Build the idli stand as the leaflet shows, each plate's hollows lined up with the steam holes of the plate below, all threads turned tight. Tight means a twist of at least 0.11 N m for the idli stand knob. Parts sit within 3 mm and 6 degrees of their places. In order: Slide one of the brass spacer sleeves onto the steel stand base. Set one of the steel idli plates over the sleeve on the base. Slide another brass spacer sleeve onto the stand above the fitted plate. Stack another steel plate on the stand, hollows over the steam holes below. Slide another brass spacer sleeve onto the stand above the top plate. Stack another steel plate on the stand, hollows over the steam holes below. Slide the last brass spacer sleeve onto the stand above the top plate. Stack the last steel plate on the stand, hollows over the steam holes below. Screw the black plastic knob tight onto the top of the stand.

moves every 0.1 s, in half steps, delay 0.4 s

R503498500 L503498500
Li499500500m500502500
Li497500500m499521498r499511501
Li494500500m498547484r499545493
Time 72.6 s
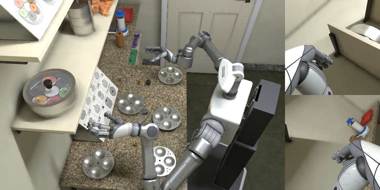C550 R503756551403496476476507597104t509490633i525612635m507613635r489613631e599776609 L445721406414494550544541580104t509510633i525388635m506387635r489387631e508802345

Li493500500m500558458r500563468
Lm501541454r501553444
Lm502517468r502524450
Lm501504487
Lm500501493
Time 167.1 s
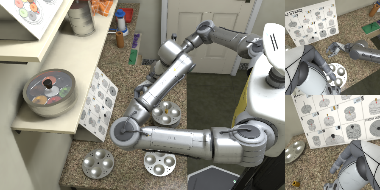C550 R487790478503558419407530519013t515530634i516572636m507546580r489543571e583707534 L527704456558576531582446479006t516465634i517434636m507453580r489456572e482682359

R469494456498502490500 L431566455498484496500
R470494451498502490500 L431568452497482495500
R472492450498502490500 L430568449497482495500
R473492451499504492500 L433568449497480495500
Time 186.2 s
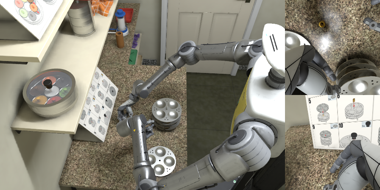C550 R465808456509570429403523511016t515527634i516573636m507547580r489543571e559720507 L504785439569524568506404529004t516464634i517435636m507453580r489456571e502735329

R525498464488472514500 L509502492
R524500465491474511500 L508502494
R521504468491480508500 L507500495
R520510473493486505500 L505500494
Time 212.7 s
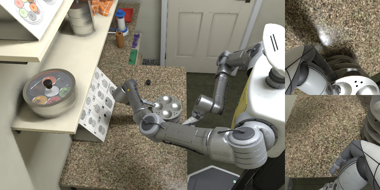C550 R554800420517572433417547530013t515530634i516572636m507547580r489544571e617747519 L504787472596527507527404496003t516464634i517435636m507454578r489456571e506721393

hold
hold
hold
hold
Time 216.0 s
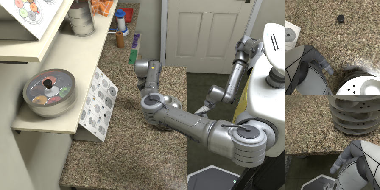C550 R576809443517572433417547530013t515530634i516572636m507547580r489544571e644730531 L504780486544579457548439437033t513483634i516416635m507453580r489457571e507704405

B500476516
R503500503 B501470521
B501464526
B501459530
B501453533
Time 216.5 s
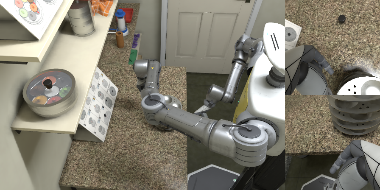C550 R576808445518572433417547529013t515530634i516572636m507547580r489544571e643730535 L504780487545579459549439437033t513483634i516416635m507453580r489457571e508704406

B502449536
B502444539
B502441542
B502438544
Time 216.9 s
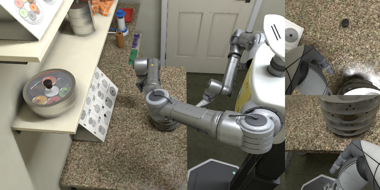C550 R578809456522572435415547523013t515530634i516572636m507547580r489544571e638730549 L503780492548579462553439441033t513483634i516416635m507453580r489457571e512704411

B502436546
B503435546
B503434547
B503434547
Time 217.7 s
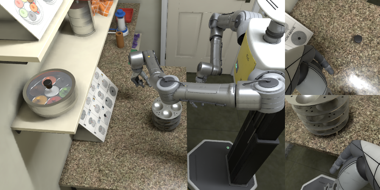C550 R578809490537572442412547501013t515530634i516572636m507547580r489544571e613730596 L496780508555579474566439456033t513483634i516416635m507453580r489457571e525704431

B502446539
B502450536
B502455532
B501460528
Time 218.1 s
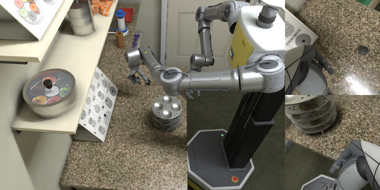C550 R574809509545572447412547490013t515530634i516572636m507547580r489544571e595731618 L491780515558579482571439465033t513483634i516416635m507453580r489457571e529704443

B500466524
B500473519
L505496497 B500480514
L504496495502500501500 B500486510
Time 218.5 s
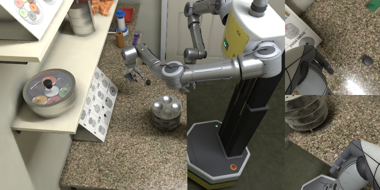C550 R569809523550572452414547481013t515530634i516572636m507547580r489544571e579731633 L485780521560579488575439473033t513483634i516416635m507453580r489457571e531704453

hold
hold
hold
hold
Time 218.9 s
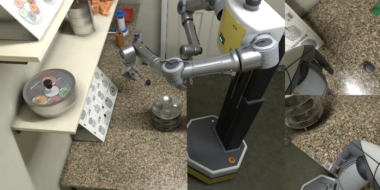C550 R566809531553572455415547476013t515530634i516572636m507547580r489544571e569731642 L483780524561579491576439477033t513483634i516416635m507453580r489457571e532704458

hold
hold
L506500505502506504500
L512502508502512510500
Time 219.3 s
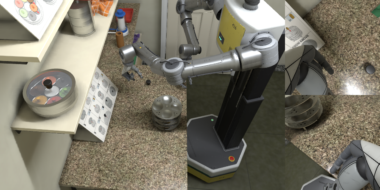C550 R566809531553572456415547475013t515530634i516572636m507547580r489544571e568731643 L482780523560579492577440477033t513483634i516416635m507453580r489457571e533704458

L517506511502516513500
L518506513504518514500
L519508518504522517500
L522510521506524518500
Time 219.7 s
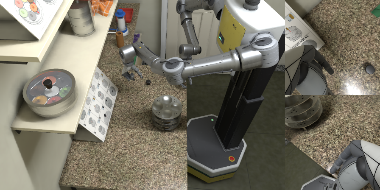C550 R565809532553572456415547475013t515530634i516572636m507547580r489544571e568730643 L482780524560580492577440477033t513483634i516416635m507453580r489457571e533704459

R503498500 L523514525507526519500
L525514523509528521500
L525514523510528519500
L526514522510528519500
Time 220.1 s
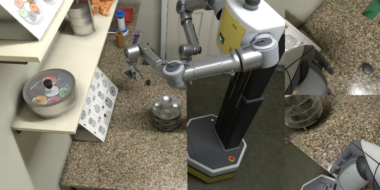C550 R566809531553572456415547475013t515530634i516572636m507547580r489544571e568730643 L484781526551585487578448467033t513483634i516416635m507453580r489457571e533705455

R503498500 L525518523513528519500
R504498501 L525518523513528519500
L525520523513528519500e509520486
R504498501 L525520523514528517500
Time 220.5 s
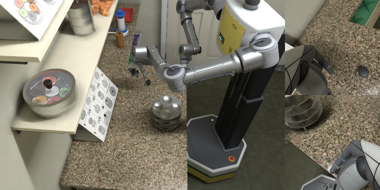C550 R566809532553572456415547475013t515530634i516572636m507547580r489544571e568730643 L488785532534593483576462447033t513483634i516416635m507453580r489457571e534709451

R504498501 L526522522516526516500
R504498501500502500500 L524524521516526516500
L523528519515524513500
R504498501 L519528518512520510500
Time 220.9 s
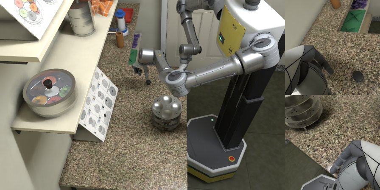C550 R566808532553572456415547475013t515530634i516572636m507547580r489544571e568730643 L492789538518597486567477429033t513483634i516416635m507453580r489457571e536713448

L514530514511516509500
L511532509508512506500
R503498500 L507522504506506502500
hold
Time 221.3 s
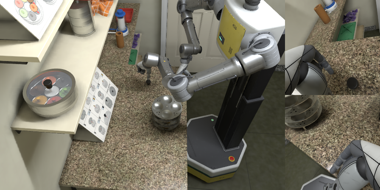C550 R566808532553572455415547476013t515530634i516572636m507547580r489544571e569730644 L496795543505600494554492416033t513483634i516416635m507453580r489457571e539719445

hold
hold
hold
L506514500
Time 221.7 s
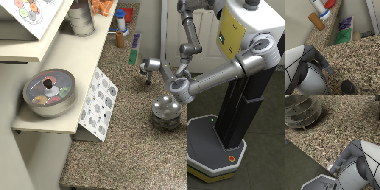C550 R566808533553572455415547476013t515530634i516572636m507547580r489544571e569730644 L498801546500600499547499412033t513483634i516416635m507453580r489457571e542724445

L507532501
L509542502
L509542502500498503500
L510534503
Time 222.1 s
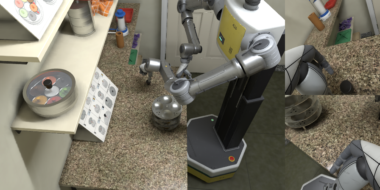C550 R567808533553572455415547476013t515530634i516572636m507547580r489544571e569730644 L498801546501600500547499412033t513483634i516416635m507453580r489457571e542725445

L510528501
L507514498
hold
L503498500
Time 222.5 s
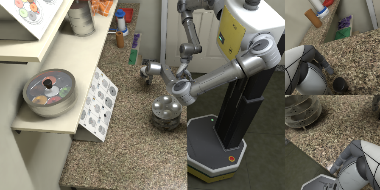C550 R566808533553572455415547476013t515530634i516572636m507547580r489544571e569730644 L499810546500600500548500412033t513483634i516416635m507453580r489457571e545730448

hold
Lt500497500i500502500
Lt501494500i500505500
Lt501494500i500505500
Lt501495500i500505500
Lt501496500i500505500
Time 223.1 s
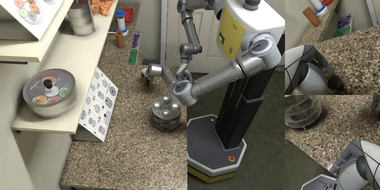C550 R566808533553572455415547476013t515530634i516572636m507547580r489544571e569730644 L500813547500600500548500412033t513483634i516416635m507453580r489457571e547733449

Lt501496500i500505500
Lt501496500i500505500
Lt501496500i500505500
Lt501496500i500506500
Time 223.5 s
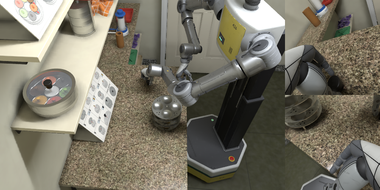C550 R567808533553572455415547476013t515530634i516572636m507547580r489544571e569730644 L500813547500600500548500412025t514478634i516420636m507453580r489457571e547733449

Lt500498499i500503499
Lt501492498i501508498m500500498r500500498
Lt501486496i502513496m500500496r500500497
L503494497t501485496i502514496r500500497
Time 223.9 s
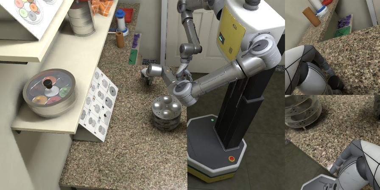C550 R567808533553572455415547476013t515530634i516572636m507547580r489544571e569730644 L500813547500600500548500412017t515473634i516426636m507453580r489457571e547733449

L504482495t501485496m500500497r500500497
L504466493t501486497m500500497r500500497
L506450481t501486497m500500497r500500497e482470472
L507438470500498500500t501486497m500500497r500500497
L513432451500496500500t501486496m500500497r500499497
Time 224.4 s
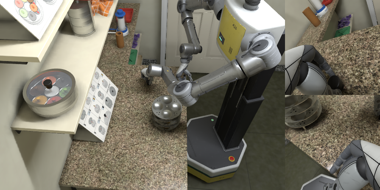C550 R566808533553572455415547476013t515530634i516572636m507547580r489544571e569730644 L500813547500600500548500412015t515472634i517428635m507453577r489457569e547733449

L519430435501494498500t501486496m500500497r500499497
L522430422500494497500t501486496m500500497r500499497
L525432414498494499500t501486497m500499497r500499498
L528436408498492499500t501486497e512460405
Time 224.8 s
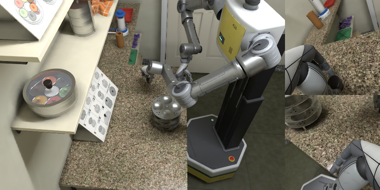C550 R566808533553572455415547476013t515530634i516572636m507547580r489544571e569730644 L500804543499600500548500412015t515472634i517428635m507453573r489457565e544728442

L530442405500492500500t501486497m500499499r500498499e520460405
L530446402500492500500t501486496m500499499
L533448402500492497500t501486496
L536452402500492497500t501486496
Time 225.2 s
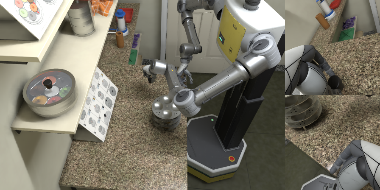C550 R567808533553572455415547476013t515530634i516572636m507547580r489544571e569730644 L504789528499600500552500415015t515471634i517428635m507453569r489455561e545722424

L537454400498492499500t501486497
L538458399498490499500t501486497
L541462399500490497500t501486497
L543470400500490497500t501486497e566452419
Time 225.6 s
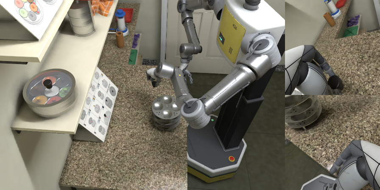C550 R567808533553572455415547476013t515530634i516572636m507547580r489544571e569730644 L510778509499600500557501418016t515471634i517428635m507451568r489453560e551715404

L540478406498492499500t501486496
L537496419498492499500t501486496
L531512435498494499500t501486496
L521524460500496500500t501486497
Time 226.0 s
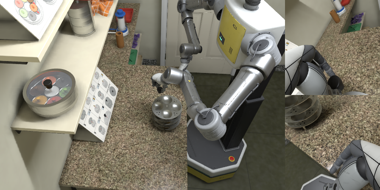C550 R567808533553572455415547476013t515530634i516572636m507547580r489544571e569730644 L518769489499600500563501422016t515472634i517428635m507451567r489453560e563707386

L511530481t501486497
L505522494498498499500t501486497
Lt501486496
Lt501486496
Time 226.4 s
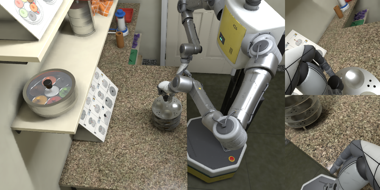C550 R567808533553572455415547476013t515530634i516572636m507547580r489544571e569730644 L525768472499600500567500426016t515471634i517428635m507451567r489453560e577702373

Lt501486496
Lt501486497
Lt501486497
Lt501486497
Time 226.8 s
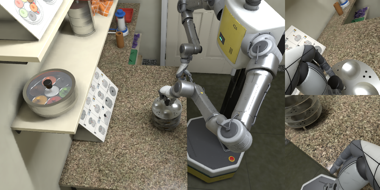C550 R566808533553572455415547476013t515530634i516572636m507547580r489544571e569730644 L526772469500600499568500427016t515472634i517428635m507451567r489453560e580704372

L502500501t501486497
Lt501486496
Lt501486496
Lt501486496
